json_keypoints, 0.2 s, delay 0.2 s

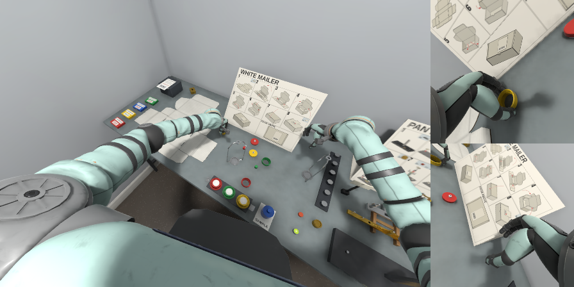R 570 -244 142, 0 0 -100, 96 29 0, 53, tips 13 6 105, 18 72 105, 3 71 105. L 621 149 17, 0 0 -100, -99 15 0, 36, tips 13 -14 104, 18 -63 105, 4 -63 105. Base. Head 17 52. Camera 95 22 656, 55 18 -82, 29 -96 -2
{"right": {"points": [569.7, -244.2, 261.5, 535.1, -254.6, 141.5, 604.5, -233.5, 141.6], "thumb": [12.8, 6.4, 104.7], "index": [17.6, 71.6, 105.4], "middle": [3.0, 71.5, 105.0]}, "left": {"points": [621.6, 148.9, 136.6, 593.5, 153.1, 16.7, 649.1, 144.6, 16.5], "thumb": [12.7, -14.3, 104.3], "index": [18.0, -63.3, 105.3], "middle": [3.6, -62.9, 105.3]}, "base": [0.0, 0.0, 0.000], "head": [0.299, 0.901]}

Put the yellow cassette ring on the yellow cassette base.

{"right": {"points": [569.4, -244.2, 261.6, 535.0, -254.5, 141.5, 604.5, -233.6, 141.7], "thumb": [12.8, 6.8, 104.7], "index": [17.6, 71.4, 105.3]}, "left": {"points": [621.9, 149.3, 142.7, 601.1, 152.6, 22.8, 641.7, 146.0, 22.6], "thumb": [14.6, -32.3, 100.4], "index": [17.7, -51.3, 102.2], "middle": [3.6, -56.8, 103.2]}, "base": [-0.1, -0.1, 0.000]}
